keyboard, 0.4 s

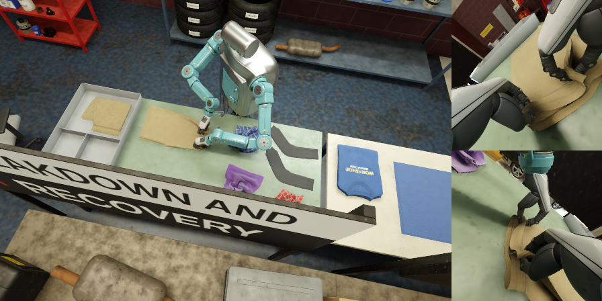R -69 1568 966, 0 100 -1, -61 -1 -79, 3, tips 17 46 117, 21 63 123, 4 66 123. L -86 1569 842, -1 100 0, 100 1 -10, 4, tips 17 -43 119, 20 -59 122, 4 -64 123. Base. Camera 1585, 4 89 46, 100 -5 0

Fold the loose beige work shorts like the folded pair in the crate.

R> a3 f1 s3 x3 thumb -1 -5 5 index 1 -1 1 middle 1 -4 1 L> a4 f1 x4 thumb 0 -2 1 index 0 3 0 middle 0 5 1
